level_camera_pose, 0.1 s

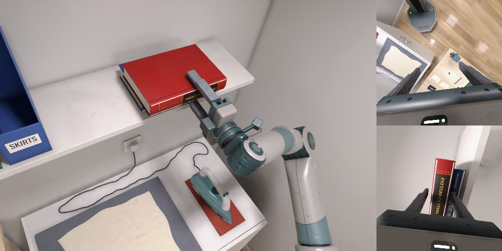R 76 548 576, -52 -3 85, -2 100 3, 71. L -131 652 -201, 0 100 0, -22 0 -97, 128. Camera 2132, 10 78 62, 99 -13 0
R519637394448497585498600503071 L467663200500600500478500403128

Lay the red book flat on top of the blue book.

R520637394448498585499600502071
